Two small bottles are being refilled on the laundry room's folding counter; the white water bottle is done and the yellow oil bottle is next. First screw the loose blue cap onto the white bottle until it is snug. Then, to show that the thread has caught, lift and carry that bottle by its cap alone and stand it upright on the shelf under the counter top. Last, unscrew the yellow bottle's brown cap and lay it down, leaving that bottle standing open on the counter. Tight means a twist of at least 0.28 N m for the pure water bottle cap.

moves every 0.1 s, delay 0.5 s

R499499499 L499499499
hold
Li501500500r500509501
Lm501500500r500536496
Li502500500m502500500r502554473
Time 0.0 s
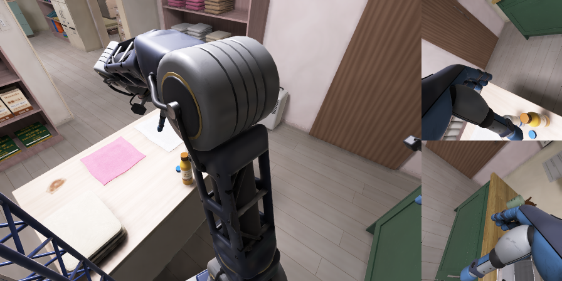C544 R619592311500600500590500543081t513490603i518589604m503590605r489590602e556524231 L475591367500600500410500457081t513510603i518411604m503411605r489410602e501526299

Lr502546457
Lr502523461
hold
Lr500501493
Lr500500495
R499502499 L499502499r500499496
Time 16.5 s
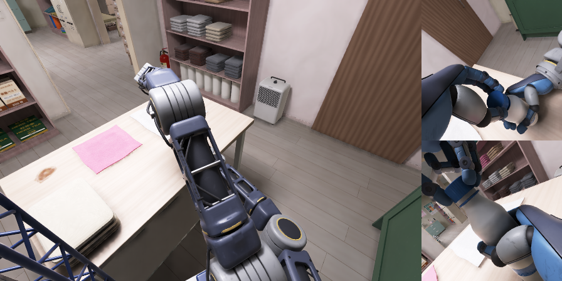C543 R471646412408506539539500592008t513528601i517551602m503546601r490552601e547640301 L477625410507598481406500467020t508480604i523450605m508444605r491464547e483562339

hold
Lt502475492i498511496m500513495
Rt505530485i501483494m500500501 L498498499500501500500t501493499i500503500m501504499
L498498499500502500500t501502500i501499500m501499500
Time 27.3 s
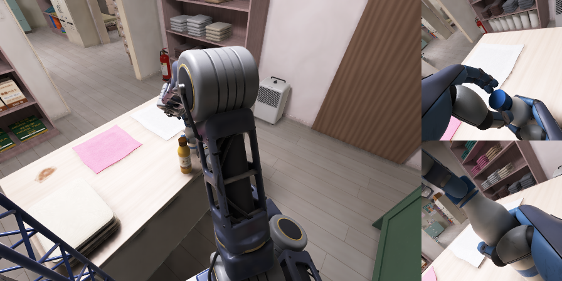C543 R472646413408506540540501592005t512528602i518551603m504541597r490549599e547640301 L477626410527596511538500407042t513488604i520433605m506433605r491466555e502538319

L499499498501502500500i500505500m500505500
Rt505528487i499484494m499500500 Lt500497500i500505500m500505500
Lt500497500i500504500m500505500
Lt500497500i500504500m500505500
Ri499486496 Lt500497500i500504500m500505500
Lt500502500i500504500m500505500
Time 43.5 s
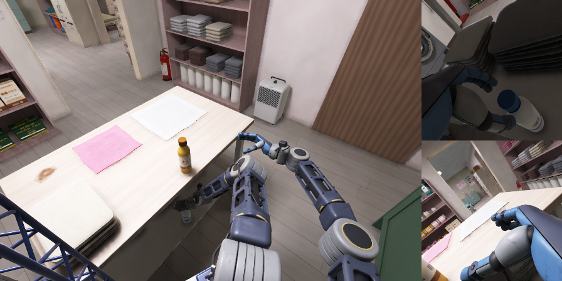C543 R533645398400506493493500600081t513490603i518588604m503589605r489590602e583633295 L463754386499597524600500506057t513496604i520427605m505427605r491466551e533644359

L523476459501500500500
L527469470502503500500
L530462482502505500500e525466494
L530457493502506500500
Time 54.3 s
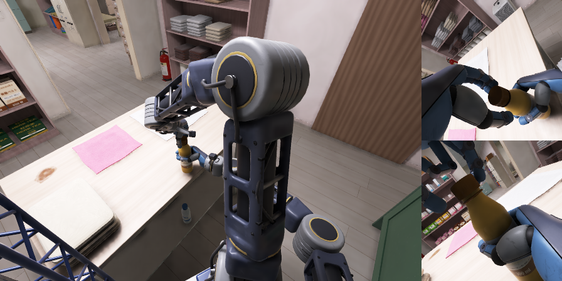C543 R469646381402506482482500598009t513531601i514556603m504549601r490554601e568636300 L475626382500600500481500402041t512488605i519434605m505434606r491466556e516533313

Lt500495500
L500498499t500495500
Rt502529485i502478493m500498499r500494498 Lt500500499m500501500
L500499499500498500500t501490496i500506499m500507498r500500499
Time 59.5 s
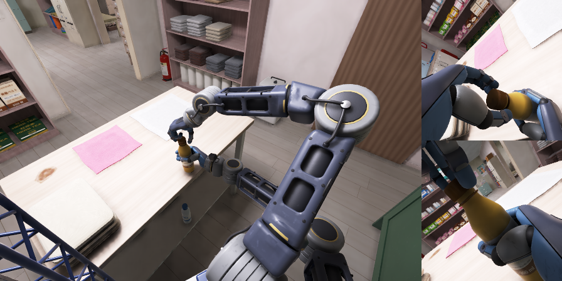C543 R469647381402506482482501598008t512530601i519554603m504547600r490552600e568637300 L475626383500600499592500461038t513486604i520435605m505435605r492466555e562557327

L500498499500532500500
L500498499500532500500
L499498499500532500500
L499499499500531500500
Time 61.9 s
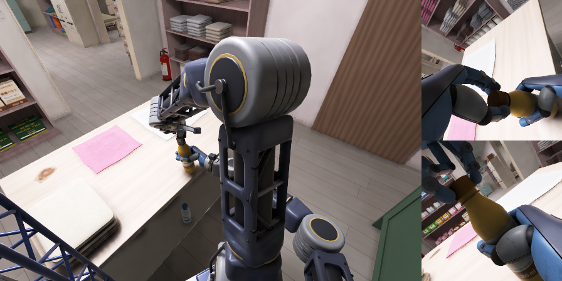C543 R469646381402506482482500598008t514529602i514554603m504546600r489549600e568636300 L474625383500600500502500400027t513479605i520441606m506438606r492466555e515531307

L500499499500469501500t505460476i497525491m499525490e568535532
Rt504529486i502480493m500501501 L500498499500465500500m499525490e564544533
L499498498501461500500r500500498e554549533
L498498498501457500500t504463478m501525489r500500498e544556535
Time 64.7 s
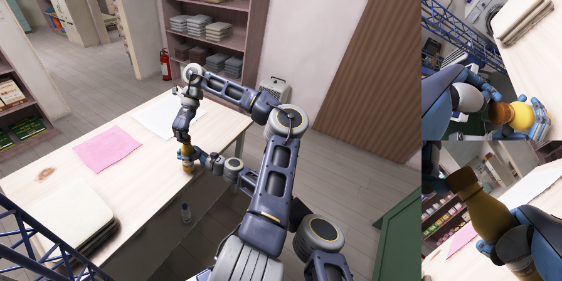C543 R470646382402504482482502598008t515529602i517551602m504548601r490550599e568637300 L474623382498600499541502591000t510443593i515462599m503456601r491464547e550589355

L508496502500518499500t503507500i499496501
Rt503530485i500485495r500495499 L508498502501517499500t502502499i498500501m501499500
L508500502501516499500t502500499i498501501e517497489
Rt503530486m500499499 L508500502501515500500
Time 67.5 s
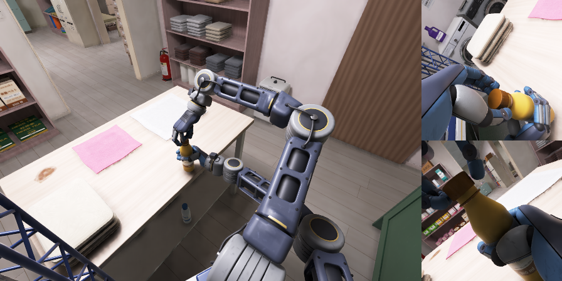C543 R469646382402505482482502598008t512529602i518552602m504546600r490552600e568636300 L477625382500600500575500566032t513483604i520438606m505438606r492466555e562584347

Rm500499500r500497500 L500499499500488499500t502475492i498513496m500511495
L500499499500478500500t502472490i498514495m500513494r500500497
L500497499500478500500i498515495m500514494
L499495499500482500500r500500498e485506510
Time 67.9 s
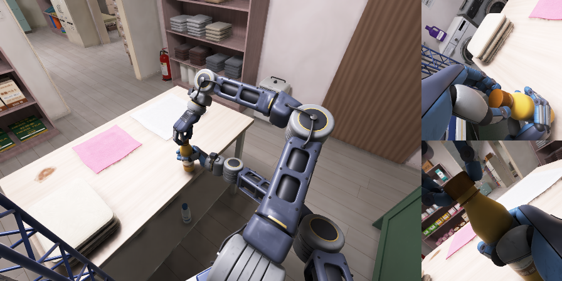C543 R469646382402505482482502598008t512529602i518552602m504546599r489551599e568636300 L477625382500600500575500566025t513481605i520443606m505444606r492466555e561584347

L499492499500487500500t503473490m499514494r500500498e489504507
L500491499500492500500r500500498
L500494499
Lr500500498
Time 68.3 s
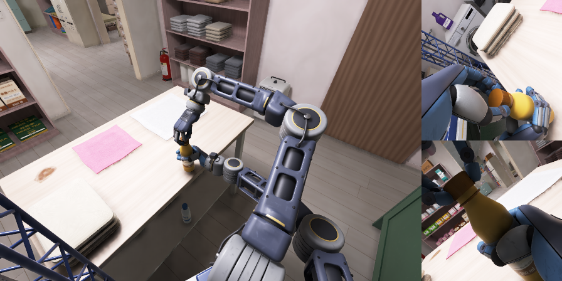C543 R469646382402505482482502598007t513529602i518552602m504545599r489552600e568636300 L477625383500600500562500578022t513479604i520444605m505444605r492466553e557586350

hold
hold
Rt502515495i500493498r500497499 L491490496501505500500t504473490r500499498
Rt499500500i500499500r500499500 L482482493501510500500
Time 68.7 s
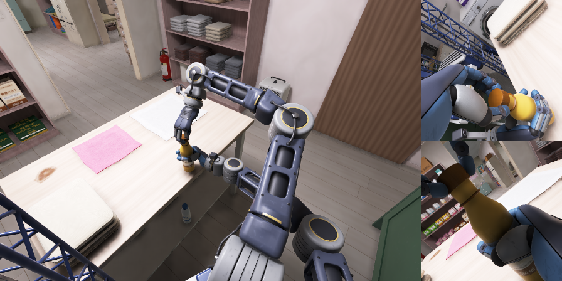C543 R469646382402505482482502598007t513528602i518552602m504545599r489552600e568637300 L477623383500600500545500589022t512479604i521444605m505445605r492466551e552587353

Rt500498500i500502500m500502500r500502500 L470484490500516500500
Rt500497500i500504501m500505501r500505500 L460492488500522500500
Rt500490501i500512502m500514503r500513501 L456498486500525500500r500499499e493486496
Rt500474502i500529502m500528505r500523502 L456501485500526500500e491485496
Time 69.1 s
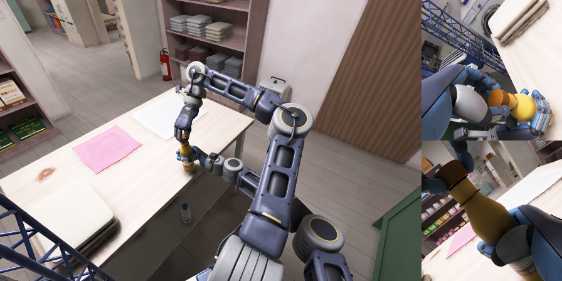C543 R469646382402505482482502598007t513528602i518552602m504545599r489552600e568637300 L477622383500600500544500590022t512479604i521444605m505445605r492466549e552587354

Rt501461499i500536499m500532505r501527503 L456505486500526500500e488482496
Rt501474500i500525498m500526503r500526501 L457509486501525501500e484480496
Ri500509498m499518500 L459515487501523501500e481481495
Rt500499500m499510500r500508499 L463522488500521501500e477482496
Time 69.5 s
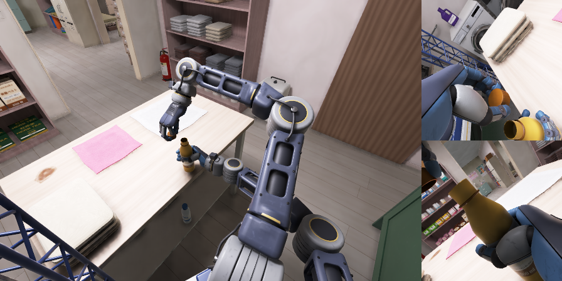C543 R469646382402505482482501598014t512524602i518555603m504547599r489554600e568637300 L464617379500600500564499577022t514479604i520444605m505445605r492465548e549580352

Ri500499501 L470530491500517500500e477488499
Rm500503500 L479537493500513500500e480495502
L488542496501507500500e486505506
L495544498
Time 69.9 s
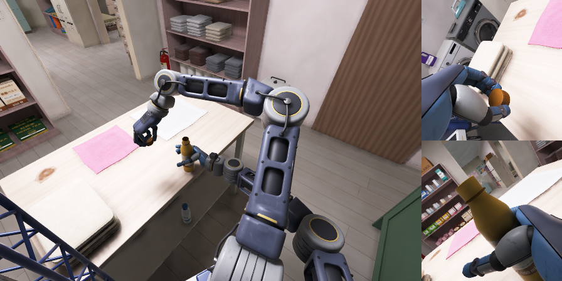C543 R469646382402505482482501598081t513491604i518589604m504579605r489582603e568637300 L445619373501600501589499546022t514479604i520444605m505445605r492464547e543573350

L499545499500501501500
L500544499
L500540499
L500535499
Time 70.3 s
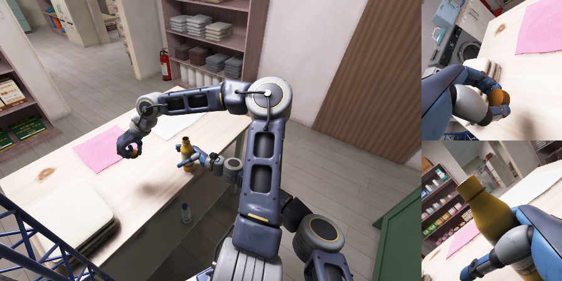C543 R469646382402505482482501598081t513490603i518590604m503589605r489590602e568637300 L432633369501600500598499521022t514479604i520444605m505445605r492464547e533567350

L499526499
L499517499
L500508499
L500502499
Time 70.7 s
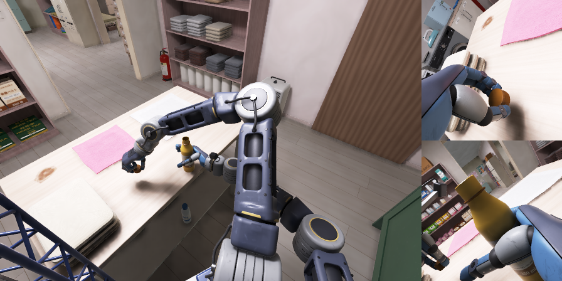C543 R469646382402505482482502598081t513490603i518589604m503590605r489590602e568636300 L431653369500600500598500518022t514479604i520444605m505445605r492464547e529574354

hold
hold
Lt501485496i499508498m500507498
L500500499500501499500t500501500i500501500m500501500
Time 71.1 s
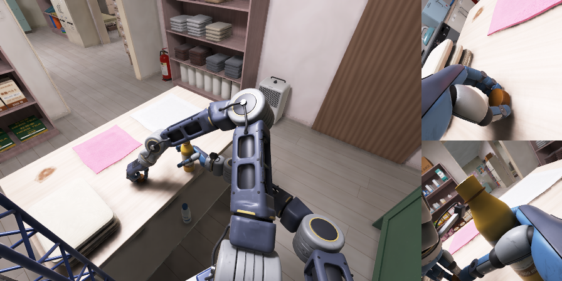C543 R469646382402505482482501598081t513490603i518589604m503590605r489590602e568636300 L431665369500600500598500518022t514479604i520444605m505445605r492464547e526579357

Lt500502500i500498500m500498500
Lt500504500i500496500m500496500
Lt500508500i500489500m500488500r500501502
R502498499 L499498499t500513500i500483500m500482500r500501504
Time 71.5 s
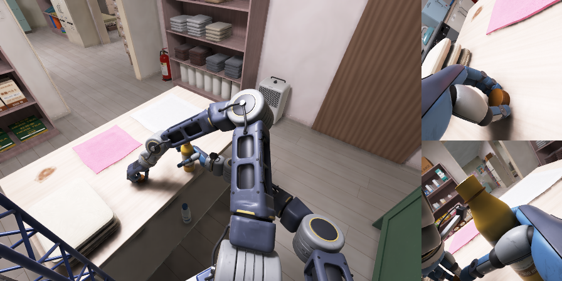C543 R469646382402505482482501598081t513490603i518589604m503590605r489590602e568636300 L431666369500600500598500519022t514479604i520444605m505445605r492464547e526579358

R512496501 L499490499t499510500i499482499m500482499r500501506
R523494502501500500500 L499481499501499500500t499505499i499490499m500490499r500501505
R531493503 L499475499t499500500i499499500m500499500r500501505
R534492504501500499500 L499473498500499500500t500499500i500504501m500504501
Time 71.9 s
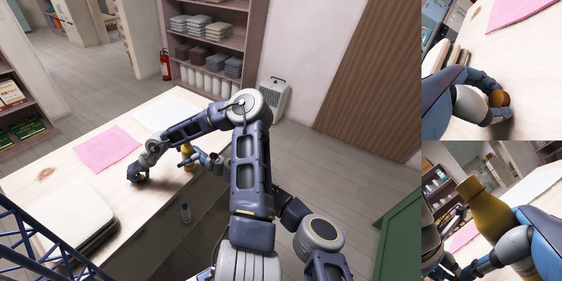C543 R469646382402505482482501598081t513490603i518589604m503590605r489590602e568636300 L431666369500600500598500518027t513482605i521443605m505443605r492464547e526579357

R534492504 L500472499r500500502
R533493503 L499473499i500502500
R528494503 L499478499
R521494502501500500500 L500483499
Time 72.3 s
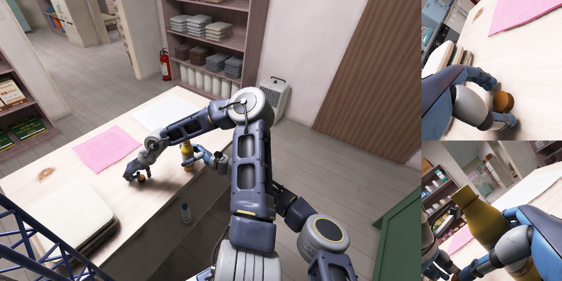C543 R475645382402505483483501598081t513490603i518589604m503590605r489590602e572636299 L431662369500600501598499518055t513493604i520425605m505425605r492466552e527577356

R511496500 L500490499
L499496499
hold
hold
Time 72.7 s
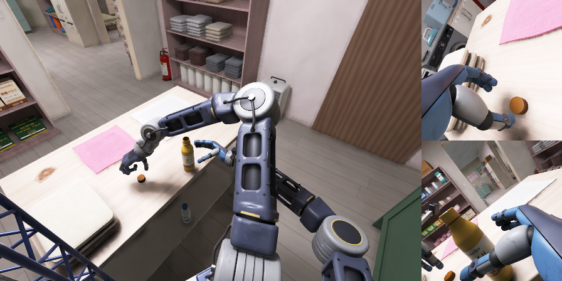C543 R490642384402506483483500598081t513490603i518589604m503590605r489590602e580633297 L431650369500600501598500519051t513492604i520429606m505429606r492466555e529572354

hold
hold
hold
hold
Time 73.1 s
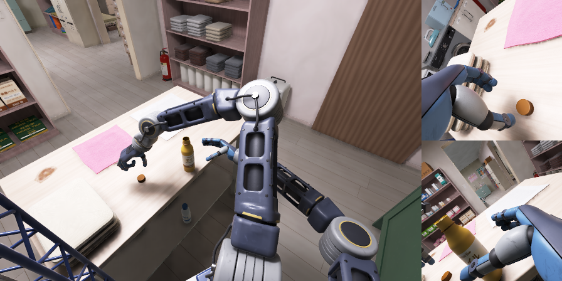C543 R496641385402506483483500598081t513490603i518589604m503590605r489590602e583632296 L431646369500600501598500519051t513492604i520429605m505429606r492466555e530570352

hold
hold
hold
hold
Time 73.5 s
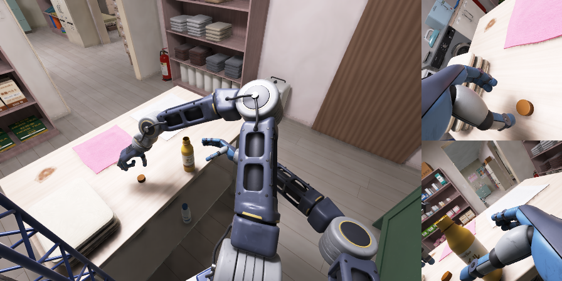C543 R496641385402506483483500598081t513490603i518589604m503590605r489590602e583632296 L431646369500600501598500519051t513492604i520429605m505429606r492466555e530570352

hold
hold
hold
hold
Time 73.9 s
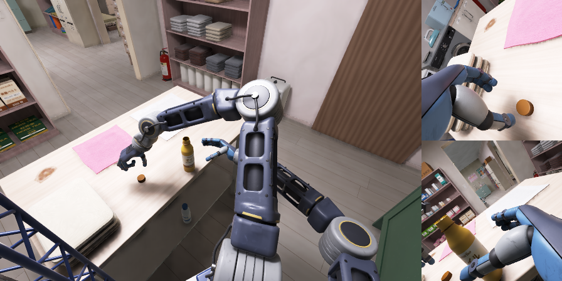C543 R496641385402506483483500598081t513490603i518589604m503590605r489590602e583632296 L431646369500600501598500519051t513492604i520429605m505429606r492466555e530570352

done
